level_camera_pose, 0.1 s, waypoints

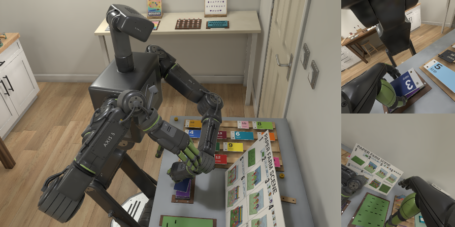R -27 649 601, 0 100 0, 96 0 -30, 96, tips 15 -12 123, 21 106 124, 4 106 125, -13 107 122, -28 104 102. L -20 1006 827, 10 96 26, 96 -2 -29, 55, tips 15 -12 124, 24 -82 125, 6 -82 125, -10 -41 60, -22 -41 55. Base. Camera 1069, -5 63 78, 100 7 0
R493662400500600500596500470096t500500500i500500500m500500500r500500500l500500500 L495752457510596526596498471055t500500500i500500500m500500500r500500500l500500500 B500500500

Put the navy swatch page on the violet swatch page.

L495749455502600508599500484041t500495500i500503500m500502500
